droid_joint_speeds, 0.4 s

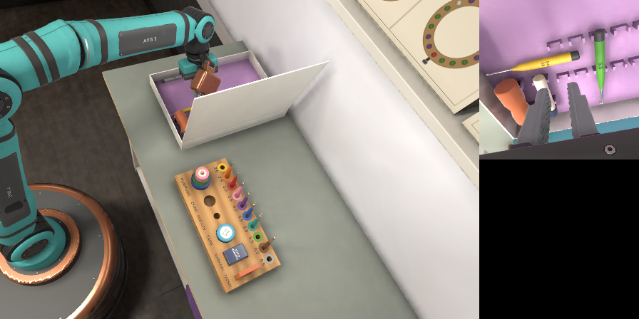R joints -5 9 100 -17 77 114, 715 -1 869, -7 -29 -96, 97 -24 0, 20. Camera 230 -516 1743, 43 25 -87, 74 -64 18

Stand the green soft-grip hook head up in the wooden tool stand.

[0.08, 0.16, -0.11, 0.05, -0.08, -0.07, 0.82]
